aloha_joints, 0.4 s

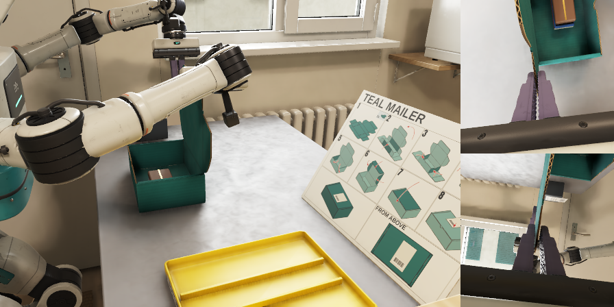R joints 99 49 -86 75 -26 70 -67, 542 -115 272, 2 93 -37, -100 3 0, 9. L joints 111 28 -94 67 -60 91 -49, 546 115 192, -2 -31 -95, -100 2 1, 5. Torso joints 223. Base. Camera 317 -999 500, 30 87 -39, 95 -32 0
[1.942, 0.486, -1.648, 1.171, -1.055, 1.591, -0.860, 0.04, 1.732, 0.864, -1.499, 1.306, -0.450, 1.227, -1.173, 0.07, 0.223, 0.000, 0.000, 0.000]

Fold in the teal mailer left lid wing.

[1.942, 0.487, -1.648, 1.170, -1.055, 1.592, -0.862, 0.00, 1.730, 0.872, -1.495, 1.321, -0.458, 1.216, -1.186, 0.00, 0.223, 0.000, 0.000, 0.000]
